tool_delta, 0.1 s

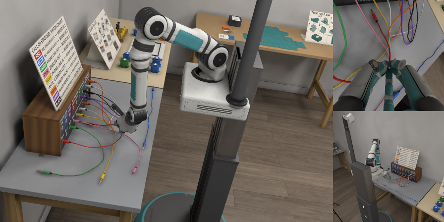R -73 1083 1461, -27 76 60, 96 20 18, 8, tips 0 -12 147, 11 -3 147, 8 10 148, -6 11 148, -11 -4 148. Camera 1169, 7 55 83, 99 -13 0

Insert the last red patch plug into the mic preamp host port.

R519490471505500495492t500502500i499500499m498498499r501492496l505504497
